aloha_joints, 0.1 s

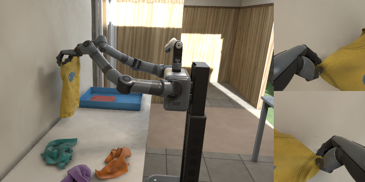R joints 85 45 -44 72 40 -66 42, 801 -173 1297, 50 1 -87, 87 -1 50, 0, tips 18 45 120, 25 62 125, 6 60 125, -13 54 121. L joints 87 42 -48 70 40 -66 45, 802 137 1290, 49 0 -87, -87 0 -49, 0, tips 17 -47 120, 25 -60 125, 6 -59 125, -13 -52 121. Torso joints 625. Base. Camera 187 1628 1605, 8 -95 -30, -100 -9 3
[1.526, 0.735, -0.839, 1.230, 0.698, -1.157, 0.788, 0.00, 0.017, -0.047, 0.120, 0.025, -0.060, 0.125, 0.006, -0.059, 0.125, -0.013, -0.052, 0.121, 1.479, 0.780, -0.761, 1.250, 0.700, -1.151, 0.733, 0.00, 0.018, 0.045, 0.120, 0.025, 0.062, 0.125, 0.006, 0.060, 0.125, -0.013, 0.054, 0.121, 0.625, 0.000, 0.000, 0.000]

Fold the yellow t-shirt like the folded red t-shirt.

[1.537, 0.698, -0.854, 1.143, 0.662, -1.077, 0.781, 0.00, 0.021, -0.069, 0.108, 0.023, -0.038, 0.116, 0.006, -0.048, 0.120, -0.013, -0.053, 0.121, 1.494, 0.742, -0.778, 1.166, 0.666, -1.081, 0.728, 0.00, 0.021, 0.068, 0.108, 0.023, 0.041, 0.117, 0.006, 0.049, 0.119, -0.013, 0.054, 0.121, 0.625, 0.000, 0.000, 0.000]
